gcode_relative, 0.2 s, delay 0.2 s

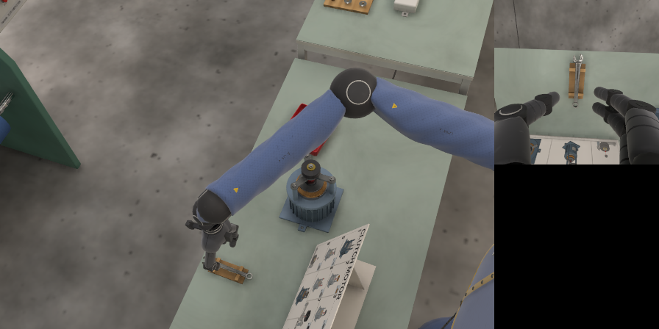R 819 248 142, 0 0 -100, 17 -99 0, 60, tips 0 -42 177, 15 40 178, -15 40 178. Base. Camera 239 701 1700, 37 -40 -84, -83 -54 -11

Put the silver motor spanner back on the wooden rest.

G91 G1 X-0.9 Y0.3 Z1.2 A0.0 B0.0 C0.0 S59.6
